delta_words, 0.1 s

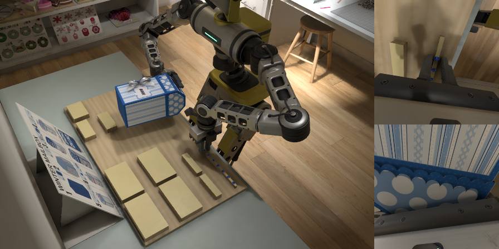R -33 878 1052, 39 -1 -92, -36 92 -16, 105. L 81 979 878, 0 100 -1, 84 0 54, 19. Base. Camera 1018, 1 70 72, 100 -2 0

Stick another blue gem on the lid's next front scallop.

R right 0 close 35 L down 1 close 12 B500500500
